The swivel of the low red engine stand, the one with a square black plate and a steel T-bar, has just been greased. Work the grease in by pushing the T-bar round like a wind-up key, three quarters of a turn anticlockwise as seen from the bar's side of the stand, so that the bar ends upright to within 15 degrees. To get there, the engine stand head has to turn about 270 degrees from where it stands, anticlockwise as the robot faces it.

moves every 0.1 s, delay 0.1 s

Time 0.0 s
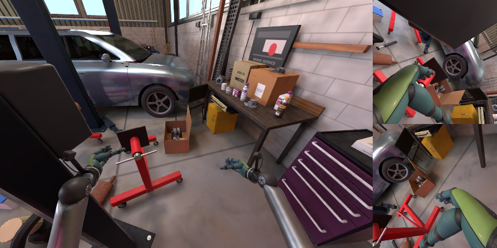C536 R555648360414535538551542575096t515488623i521606624m504606625r487607622l472604602e588636238 L417607350547517587586470460096t515512623i521394624m504394625r487393622l472396602e420641228

hold
L500501501
L500507504498501502500e502501503
L502517510496503506500e504502507
L504528516493505510500e506503510
L506538520490507513500e509503515
L509547524488509516500e511504518
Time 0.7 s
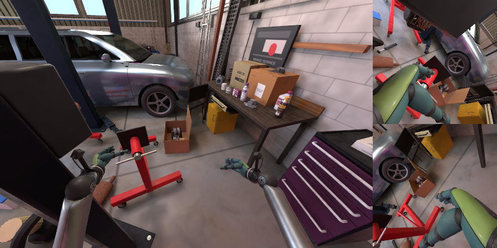C536 R555648360414535538551542575096t515488623i521606624m504606625r487607622l472604602e588636238 L418616355549529582587477457096t515512623i521394624m504394625r487393622l472396602e423642233

L514555526486512519500e513504521
L519558525486515520500e514503523
L524561523485518522500e515502524
L527560520485520522500e515501525
L530559518486522522500e516500526
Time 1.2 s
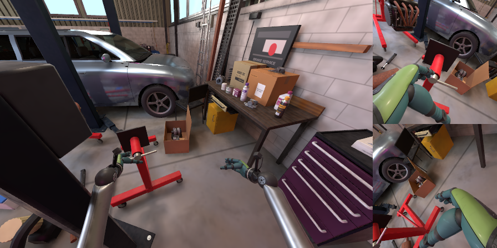C536 R555648360414535538551542575096t515488623i521606624m504606625r487607622l472604602e588636238 L428650367550567555577494437096t515512623i521394624m504394625r487393622l472396602e431644246

L530552513488523520500e515499523
L528545509489522518500e513499521
L526539507491520516500e512498519
L521530505493517513500e510498515
L515521502495512509500e507498510
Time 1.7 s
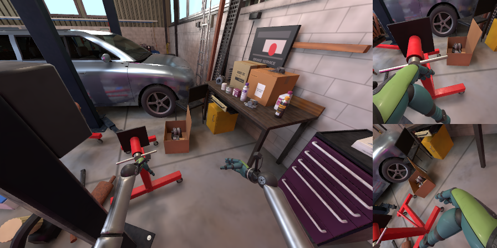C536 R555648360414535538551542575096t515488623i521606624m504606625r487607622l472604602e588636238 L443677372537591520547500412096t515512623i521394624m504394625r487393622l472396602e437643257

L509512501497507505500e504499506
L503505500499503502500
hold
hold
hold
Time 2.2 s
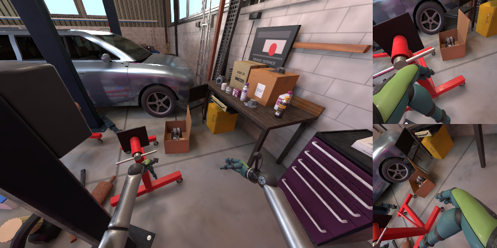C536 R555648360414535538551542575096t515488623i521606624m504606625r487607622l472604602e588636238 L446681372533594513538500408096t515512623i521394624m504394625r487393622l472396602e438643258

Lt502499500i500499499
Lt527482502i501494497m500494499r500498500
Lt554452492i503477488m500480496r499489496l498497498
Lt557424473i504470481m500466488r497476488l495493495
Lt526411455i504473480m500466484r496471483l491486489
Lt489427458m500478486r497480486l490484485
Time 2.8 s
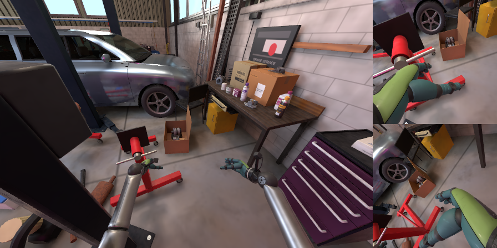C536 R555648360414535538551542575096t515488623i521606624m504606625r487607622l472604602e588636238 L446681372533594513538500408062t580440600i525366607m504361615r485370611l468390599e438643258

Lm500490491r498490492l493488488
Li501496496m501493492r499492492l497495494
Lt492495498i501497496l499497496
L500502504t496498499r499496495l499496495
L499509512i500498498e491497511
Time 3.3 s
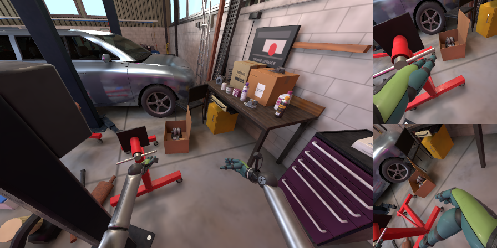C536 R555648360414535538551542575096t515488623i521606624m504606625r487607622l472604602e588636238 L446682373533594513538500408030t556397575i527357598m505347602r483356598l461381590e438643259

L498516520i500499499e483493519
L496520524e481490524
L497521527e490489528
L497520528e500488530
L500515526501500500500e505489528
